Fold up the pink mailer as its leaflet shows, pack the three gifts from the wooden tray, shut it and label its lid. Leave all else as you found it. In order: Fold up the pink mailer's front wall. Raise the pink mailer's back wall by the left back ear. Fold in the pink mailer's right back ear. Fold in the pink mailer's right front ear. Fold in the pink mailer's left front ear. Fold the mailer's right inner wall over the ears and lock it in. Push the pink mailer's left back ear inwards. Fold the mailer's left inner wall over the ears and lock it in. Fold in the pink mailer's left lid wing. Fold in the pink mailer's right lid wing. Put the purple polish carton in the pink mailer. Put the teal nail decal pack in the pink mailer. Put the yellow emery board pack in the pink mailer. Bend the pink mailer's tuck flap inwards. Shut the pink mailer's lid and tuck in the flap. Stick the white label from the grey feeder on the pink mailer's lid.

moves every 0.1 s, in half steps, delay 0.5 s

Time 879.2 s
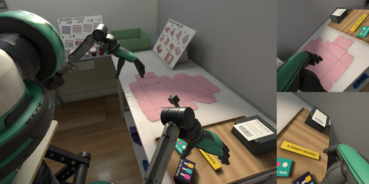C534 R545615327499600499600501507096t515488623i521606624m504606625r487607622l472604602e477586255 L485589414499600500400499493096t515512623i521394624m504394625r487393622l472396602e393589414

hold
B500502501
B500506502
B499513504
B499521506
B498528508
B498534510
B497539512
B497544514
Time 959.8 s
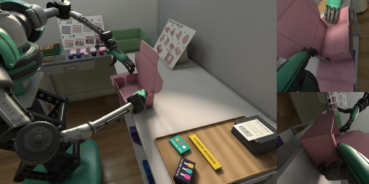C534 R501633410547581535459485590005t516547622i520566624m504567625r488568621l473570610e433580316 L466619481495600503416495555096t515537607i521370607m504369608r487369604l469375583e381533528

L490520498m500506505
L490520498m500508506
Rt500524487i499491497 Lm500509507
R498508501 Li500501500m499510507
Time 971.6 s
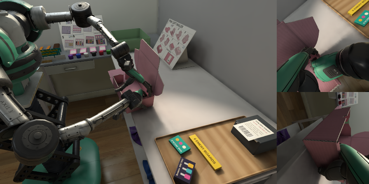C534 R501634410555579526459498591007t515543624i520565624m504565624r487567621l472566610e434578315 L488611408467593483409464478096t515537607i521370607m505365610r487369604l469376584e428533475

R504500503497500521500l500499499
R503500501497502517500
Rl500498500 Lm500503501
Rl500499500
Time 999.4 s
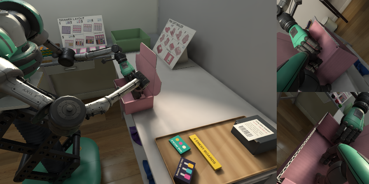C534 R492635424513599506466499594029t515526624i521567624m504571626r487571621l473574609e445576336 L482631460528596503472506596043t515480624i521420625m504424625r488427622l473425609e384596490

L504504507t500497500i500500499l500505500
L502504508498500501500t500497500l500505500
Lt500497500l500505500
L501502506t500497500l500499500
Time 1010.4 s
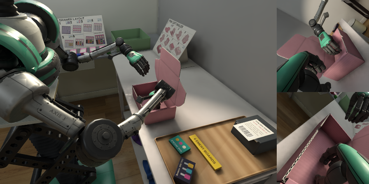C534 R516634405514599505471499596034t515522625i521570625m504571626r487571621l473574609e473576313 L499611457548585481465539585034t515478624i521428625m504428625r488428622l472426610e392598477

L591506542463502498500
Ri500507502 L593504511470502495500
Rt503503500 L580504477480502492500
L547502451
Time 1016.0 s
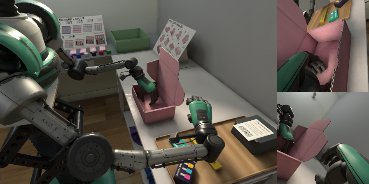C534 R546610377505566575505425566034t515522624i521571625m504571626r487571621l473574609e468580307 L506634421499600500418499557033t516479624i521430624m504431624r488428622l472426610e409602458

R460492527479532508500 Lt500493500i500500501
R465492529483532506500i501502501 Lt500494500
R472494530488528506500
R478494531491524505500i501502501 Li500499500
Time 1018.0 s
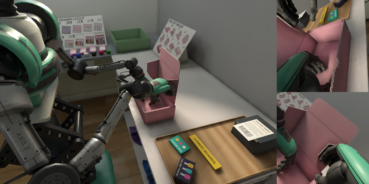C534 R520605394532590528568457559034t515522624i522572625m504571626r487571621l473574609e453582290 L506634420499600501418499557033t515479624i521432624m504430625r488428622l472426610e409602457

R486512467486532521500i500496501 L489490505497494495500t500493499i500501500
R500514482487532522500i501491502 L484450508492488488500t500497500i500499500m500499500
R505514493488532524500 L478410509490484485500t500505501i500496501m500498501
R504516498488532524500 L472392512489482483500m500498501
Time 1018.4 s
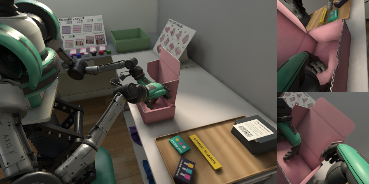C534 R513606385527593524569464562067t515508624i521592625m504586625r487586622l472590609e449575280 L506634420499600501418499557032t515479624i521432624m504431624r488428622l472426610e409602458

R503512501491526518500i500498500 L479420508494486488500t500504501
L491462505m500499500
R502504499
hold
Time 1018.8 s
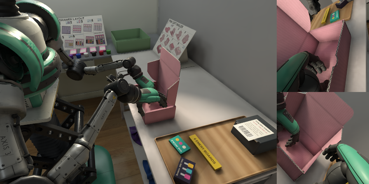C534 R508609378517598511584479550075t515503624i521595625m504591625r487591621l472592608e448576280 L504631421502600498415503553025t515472623i521433624m504431624r488428622l472426610e405603458

hold
hold
R496498500499502503500 L499490498499498498500
R496498497498506505500 L497482499499496498500
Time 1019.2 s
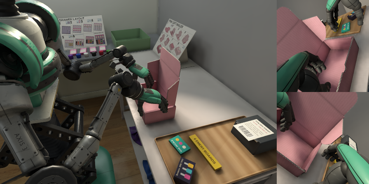C534 R508611377506600504593493535073t515503624i521591625m504591625r487591621l472593608e452581288 L501615423511599494411513545034t515478624i521429625m504429625r488428622l472426610e401604460

R503504485497518508500 L488482506499484498500
R517510467495528512500 L477490516499470498500
R530512440496536509500 L468494521500462500500
R542510418497540504500 L467494523500462500500
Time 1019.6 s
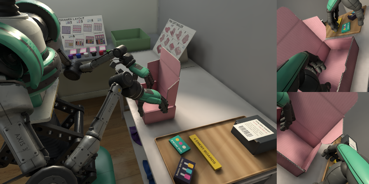C534 R508611377506600503593493535073t515503624i521590625m504591625r487591621l472593608e452581288 L501615423511599495411512545034t515478624i521429625m504429625r488428622l472426610e401604460

R546512405500542500500 L467492528500466500500
R549510401500542500500 L469492536499472498500
R548510404500542500500 L472488564500488496500
R548508404500542500500e490478476 L475486591499504494500
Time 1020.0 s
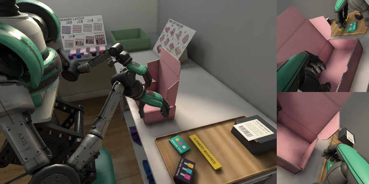C534 R509612373500600501597500522073t515503624i521590625m504591625r487591621l472593608e452582289 L498612425514599495406514532034t515478624i521429625m504428625r488428622l472426610e399604459

R548508404499540498500e494480479 L476484608498514492500
R548508404499540498500e496484484 L477484610498518492500
R546512405498542501500e498492492 L478482607500518491500
R543508409498540501500 L478480607499516489500e458470546
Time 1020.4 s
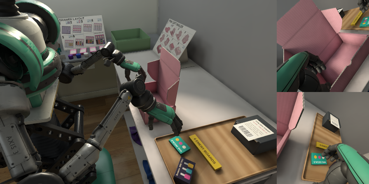C534 R519615354500600501600500493073t515503624i521590625m504591625r487591621l472593608e449579284 L491610431515599498402515510034t515478624i521429625m504428625r488428622l472426610e390606456

R528504441500526500500 L478482607497516490500e464472539
R511502477 L478486603498516492500e472476534
L485490568499510494500
L494496528
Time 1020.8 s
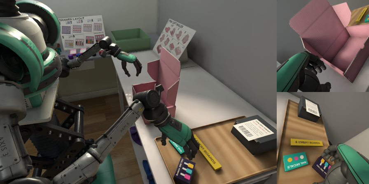C534 R529617332500600500593500462073t515503624i521590625m504591625r487591621l472593608e448575279 L486607455521598495405522521034t515478624i521429625m504428625r488428622l472426610e378601470

hold
hold
R500500500
hold
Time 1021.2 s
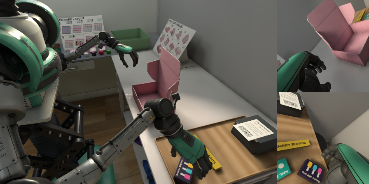C534 R533617325500600501587501451073t515503624i521590625m504591625r487591621l472593608e448574279 L483604473526596492408527530034t515478624i521429625m504428625r488428622l472426610e373597476

hold
L496498497
R500498500
hold
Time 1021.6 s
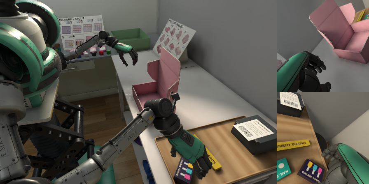C534 R533618325500600500588500452073t515503624i521590625m504591625r487591621l472593608e448574279 L482603474527596491409528530034t515478624i521429625m504428625r488428622l472426610e372596477

L498500501
hold
hold
R506544499500496500500t500502500i500499500m500499500r500499500l500499500
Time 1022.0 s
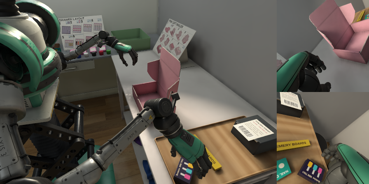C534 R533617325500600500588500452073t515503624i521590625m504591625r487591621l472593608e448574279 L482603474527596491409528530034t515478624i521429625m504428625r488428622l472426610e372596477

R511584499497494499500t500501500
R508590498498494501500
R504560500
R500530500
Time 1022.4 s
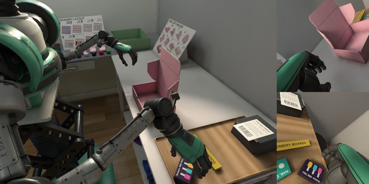C534 R533617325500600500588500452073t515503624i521590625m504591625r487591621l472593608e448574279 L482603474527596491409528530034t515478624i521429625m504428625r488428622l472426610e372596477

hold
hold
R500500500
hold
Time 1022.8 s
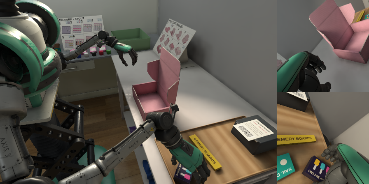C534 R535632325500600500589500455071t515504624i521590625m504590625r487591621l473592608e446578281 L482603474527596491409528530034t515478624i521429625m504428625r488428622l472426610e372596477

hold
Rt500504500i500497500m500497500r500497500l500493501
Rt500506500i500495500m500495500r500495500l500491501
Rt500506500i500495500m500495500r500495500l500493501
Rt500505500i500495500m500495500r500495500l500494500
Rt500505500i500495500m500495500r500495500l500495500
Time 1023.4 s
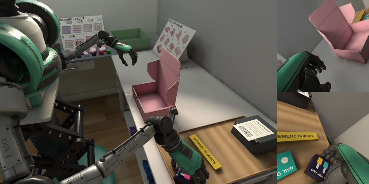C534 R535633325500600500589500455071t515504624i521590625m504590625r487591621l473592608e446579282 L482603474527596491409528530034t515478624i521429625m504428625r488428622l472426610e372596477

Ri500495500m500495500r500495500l500495500
Rt500504500i500495500m500495500r500495500l500495500
Rt500504500i500495500m499495500r500495500l500495500
Rt500499500i499500500m499495500r500495500l500495500
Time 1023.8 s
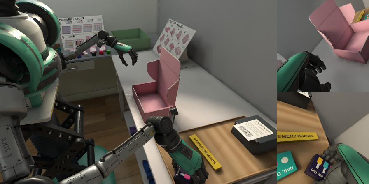C534 R535633325500600500589500455059t515510624i521584625m504584625r487585621l473582609e446579282 L482603474527596491409528530034t515478624i521429625m504428625r488428622l472426610e372596477

Ri500501500m500495500r500495500l500495500
Rt500505500i500498500m500501500r500496500l500501500
Rt500511499i500495499m500501499l500503500
Rt500515498i500493499m500500499r500499500l500502500
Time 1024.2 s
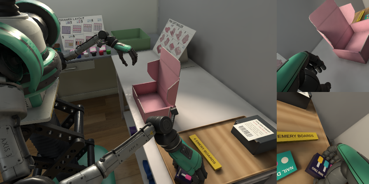C534 R535633325500600500589500455050t515513624i521578625m504578625r487578621l473575609e446579282 L482603474527596491409528530034t515478624i521429625m504428625r488428622l472426610e372596477

Rt499513499m500498500
Ri500493500m500496500r500498500l500499500
hold
Ri500493499
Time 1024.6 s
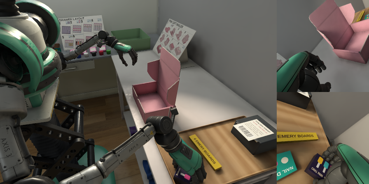C534 R535633325500600500589500455050t516513624i521578625m504577625r487574622l473573609e446579282 L482603474527596491409528530034t515478624i521429625m504428625r488428622l472426610e372596477

Rr500497499
hold
hold
R500464500
R497432504500498500500
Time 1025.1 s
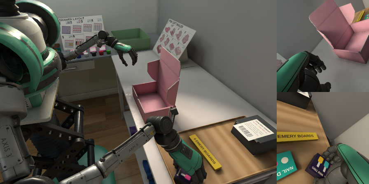C534 R535633325500600500589500455047t515515625i521577626m504576625r487575622l473574609e446579282 L482603474527596491409528530034t515478624i521429625m504428625r488428622l472426610e372596477

R485426532499486498500
R467450564500474500500
R455468588500464500500e504496500
R450476597500460500500e507502505
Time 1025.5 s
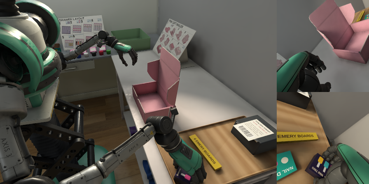C534 R535633325500600500589500455047t515515625i521577625m504576625r487574621l473574609e446579282 L482603474527596491409528530034t515478624i521429625m504428625r488428622l472426610e372596477

R449480602500458500500e511508512
R447482603501458502500e512514519
R449480602500458500500
R447482603500458500500
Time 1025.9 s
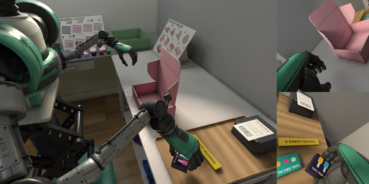C534 R531621333500600500594500466047t515514625i521577625m504576625r487574621l473574609e447576280 L482603474527596491409528530034t515478624i521429625m504428625r488428622l472426610e372596477

R449480602500458500500
R449482602501460502500
R455486606501470502500
R461492609502480499500
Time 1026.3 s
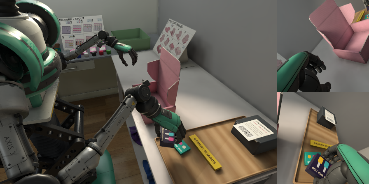C534 R520617353500600499600500494047t515514625i521577625m504576625r487574621l473574609e449578282 L482603474527596491409528530034t515478624i521429625m504428625r488428622l472426610e372596477

R469496612
R473498615e534528602
R484500618501500502500
R494502617
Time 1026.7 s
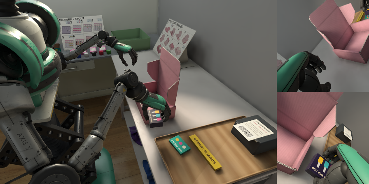C534 R509613376500600499597500524047t515514625i521577625m504576625r487574621l473574609e454584293 L482603474527596491409528530034t515478624i521429625m504428625r488428622l472426610e372596477

R503504617
R511508615
R520522602
R525542581
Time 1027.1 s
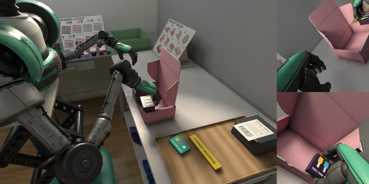C534 R503613399501600500596500528047t515514625i521577625m504576625r487574621l473574609e460590313 L482603474527596491409528530034t515478624i521429625m504428625r488428622l472426610e372596477

R523574545e495500534
R515594517
R508584498
R503556496
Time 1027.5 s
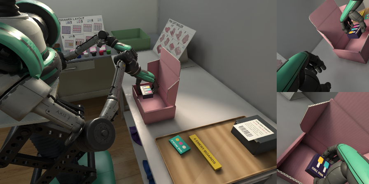C534 R504614420500600499596500528047t515514625i521577625m504576625r487574621l473574609e463591330 L482603474527596491409528530034t515478624i521429625m504428625r488428622l472426610e372596477

R501526497
hold
hold
hold
